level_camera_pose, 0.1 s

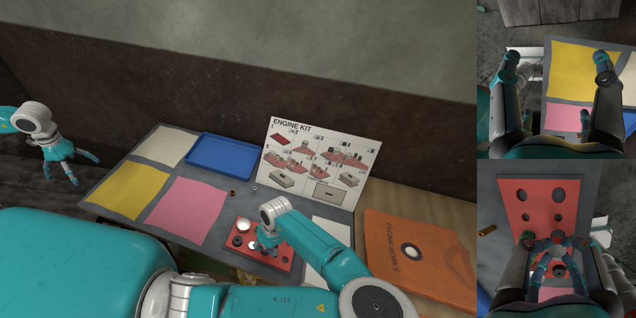R 115 711 286, 1 100 0, -92 1 -40, 22, tips 0 -16 123, 18 0 122, 0 20 123, -18 0 122. L -553 580 490, 0 100 0, -54 0 84, 126, tips 0 73 123, 73 0 123, 0 -73 123, -73 0 123. Base. Camera 782, 2 72 69, 100 -3 0
R529678321501600500408501460022t500500500i500500500m500500500r500500500 L362645372500600500446500584126t500500500i500500500m500500500r500500500 B500500500

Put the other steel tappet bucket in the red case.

R529682321501600500408501460007t500509495i488500494m500486493r512500494
